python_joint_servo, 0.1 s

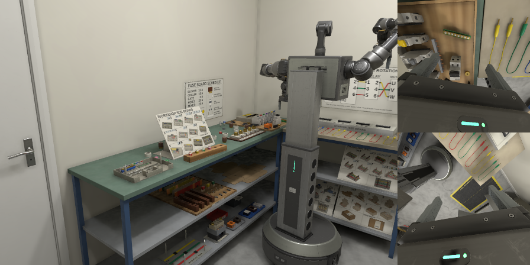R joints -29 147 60 115 -76 47 100, 421 -259 532, 0 0 -100, 90 -44 0, 110. L joints 82 59 -100 83 -73 -2 -75, 504 496 137, 0 -1 -100, -17 -98 1, 110. Torso joints 901. Base. Camera -1918 -927 635, 66 70 -25, 73 -69 -1
right.servo_j([-0.511, 2.564, 1.044, 2.011, -1.332, 0.824, 1.747])
right.gripper.move(0.110)
left.servo_j([1.437, 1.023, -1.741, 1.455, -1.277, -0.031, -1.313])
left.gripper.move(0.110)
torso.move(0.901)
base.move(0.000, 0.000, 0.000)

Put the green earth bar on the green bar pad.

left.servo_j([1.451, 0.932, -1.763, 1.203, -1.271, 0.034, -1.471])
